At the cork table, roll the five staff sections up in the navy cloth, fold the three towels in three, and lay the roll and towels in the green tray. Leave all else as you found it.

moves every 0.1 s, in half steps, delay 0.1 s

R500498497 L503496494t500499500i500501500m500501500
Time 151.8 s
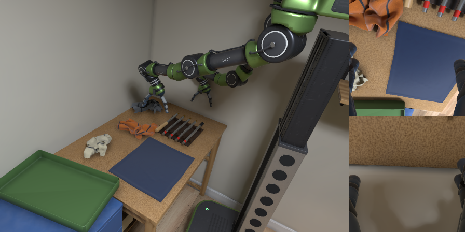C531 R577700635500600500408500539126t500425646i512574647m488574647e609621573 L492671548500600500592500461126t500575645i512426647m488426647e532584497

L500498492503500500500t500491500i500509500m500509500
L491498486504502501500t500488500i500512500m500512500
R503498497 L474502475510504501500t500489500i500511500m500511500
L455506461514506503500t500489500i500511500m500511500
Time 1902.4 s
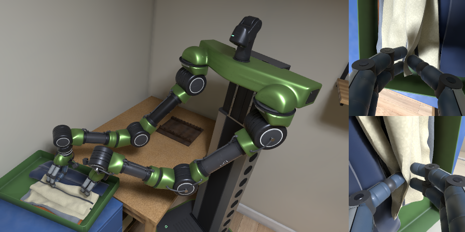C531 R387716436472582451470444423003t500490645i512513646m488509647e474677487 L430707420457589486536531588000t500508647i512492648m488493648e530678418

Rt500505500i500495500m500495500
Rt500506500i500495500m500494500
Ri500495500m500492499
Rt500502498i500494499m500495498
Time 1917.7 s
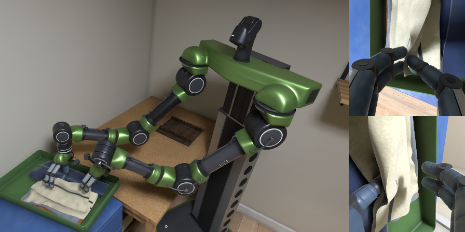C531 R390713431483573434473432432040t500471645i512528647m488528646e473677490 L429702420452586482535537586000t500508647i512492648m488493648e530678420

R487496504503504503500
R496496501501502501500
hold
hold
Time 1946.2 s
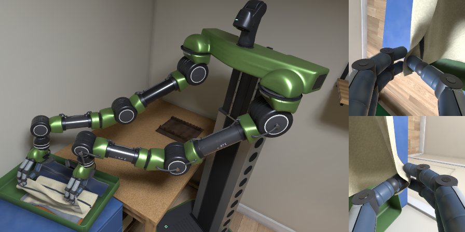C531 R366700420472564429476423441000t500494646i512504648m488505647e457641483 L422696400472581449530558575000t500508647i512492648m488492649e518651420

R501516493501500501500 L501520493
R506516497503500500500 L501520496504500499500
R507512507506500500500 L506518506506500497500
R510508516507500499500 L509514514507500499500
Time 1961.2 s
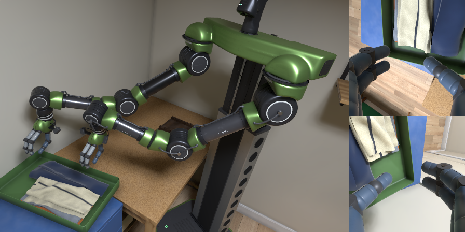C531 R370677444478581445470441425040t500471645i512528647m488528647e458634489 L430677433477590463534543584046t500532645i512469646m488469646e521642431

R504444499e496440499 L503446500e497442500
R504450499e496442499 L503452500e497444500
R504464499e497450500 L503466500e499452499
hold
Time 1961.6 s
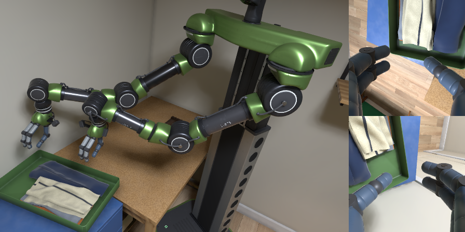C531 R370669444478581445470441425040t500471645i512528647m488528647e458625489 L430668433477590463534544584046t500532645i512469646m488469646e521633431

L504494499
hold
hold
hold
R504496501
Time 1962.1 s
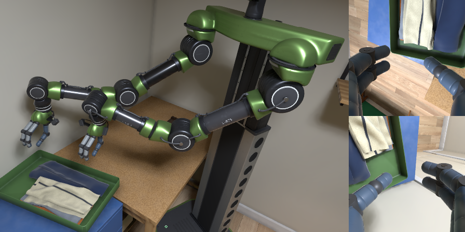C531 R370668444478581445470441425040t500471645i512528647m488528647e458621489 L430668433477590463534543584046t500532645i512469646m488469646e521630431

Rt500496500i500504500m500503500 Lt500504500i500496500m500496500
R504496504t500488500i500512500m500512500 L501498499501500501500t500512500i500488500m500487500
R506496508501500499500t500483500i500517500m500517500 L497498500503502503500t500514500i500486500m500486500
R507496518503498494500 L490500499507504507500i500489500
R510494527503496492500 L483500497511506511500
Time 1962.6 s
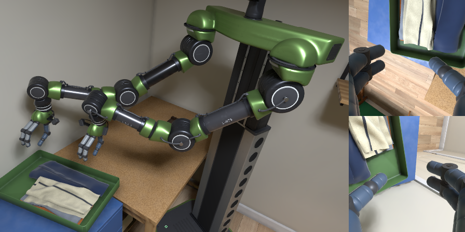C531 R370668445479581446469442425065t500458645i512540647m488541647e458621490 L430668433476590463534543584069t500544645i512458647m488458647e521630430

R511494537506494489500 L476500496517508517500
R513494544507494487500m500501500 L472500494518510521500
R513492549506494486500 L470500496520510523500
R513492549506494486500 L470502496520510523500
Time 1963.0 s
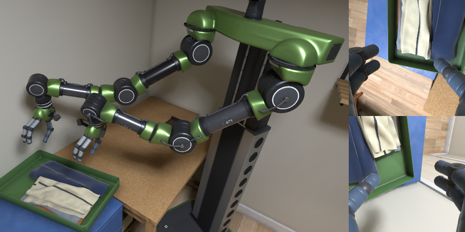C531 R371667451486584448468446422074t500454645i512545647m488545647e456620492 L425668433466590473534538586074t500547645i512455647m488455646e522632427

R512492545506494486500 L472502494520510520500
R510494541506494489500 L475502494517510517500
R510494532503494500500 L482500496513508513500
R510496521501494510500 L489500497509504508500
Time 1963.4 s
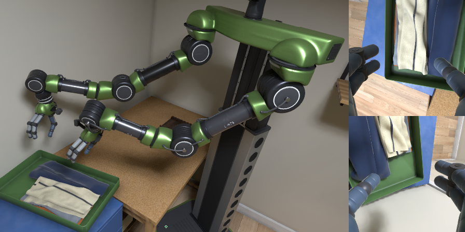C531 R373666459494586450467451419074t500454645i512545647m488546647e454618495 L419669432455588485535533588075t500547645i512455647m488455646e523632424

R510498513499496513500 L496498499506502506500
L500498500
hold
hold
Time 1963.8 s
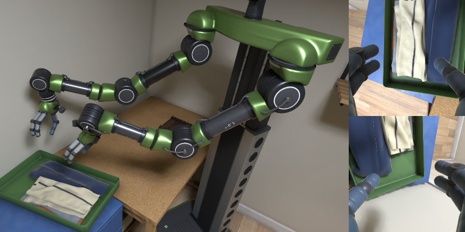C531 R373666461491586449472449419074t500454645i512545647m488546647e457623496 L417669432452587489535531588075t500547645i512455647m488455646e523633423

hold
hold
R506496500t500497500i500503500m500503500 L506498503t500503500i500497500m500497500
R507496501t500488500i500512500m500511500 L509496506t500511500i500489500m500488500
R511498506497500500500t500481500i500519500m500519500 L514496508t500519500i500481500m500481500
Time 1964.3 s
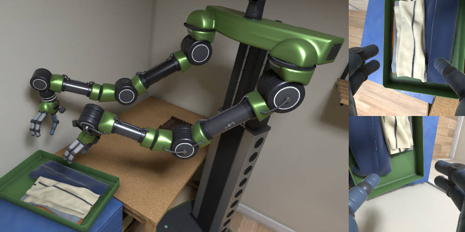C531 R373666461490586449472449419075t500453645i512546647m488546647e457623496 L417669432452587489535531588076t500547645i512454647m488455646e523633423

R513500510496498499500t500476500i500525500m500524500 L518496513t500524500i500475500m500475500
R517502514493498499500t500483500i500517500 L521496518t500517500i500483500m500483500
R518502515493498499500t500490499i500509499m500510499 L524496521499500499500t500509500i500490500m500490500
R520502517493498499500t500497500 L526494523t500503500i500497500m500497500
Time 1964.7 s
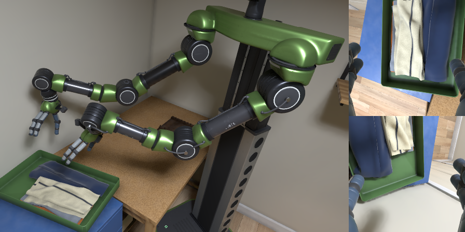C531 R375667463491585447472447420126t500428646i512572647m488571647e458625498 L420669434452587489535531588126t500572646i512429647m488429647e525635424

R520502517493498499500m500501500 L527494521
R518502515492498500500i500501500 L527496521
R518504515490498501500 L527496521
R518504515492498503500 L526494523
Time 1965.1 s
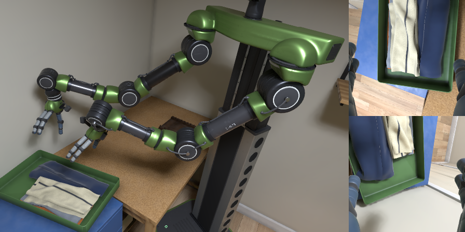C531 R378667465492582443472444422126t500425646i512574646m488574646e461629500 L424668438453587488535531588126t500575646i512426647m488426647e528637426

R520502517490498504500 L526494523499500499500
R521502518492498506500 L526496523
R521502518492498506500 L526496523
R521502515492498503500 L526496523
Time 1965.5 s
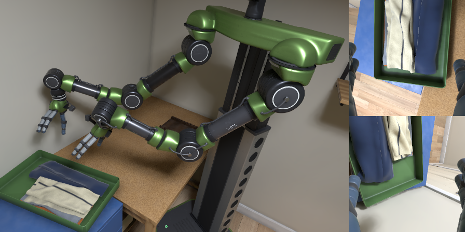C531 R380668468491579439474439425126t500425646i512574647m488574647e464634503 L427667442453587488536531588126t500575646i512426647m488426647e530640428

R520504514492498503500 L527496521501498499500
R518504515492500503500 L527496521
R520504517492500503500 L526496523
R520502517492498503500 L526494523499500499500
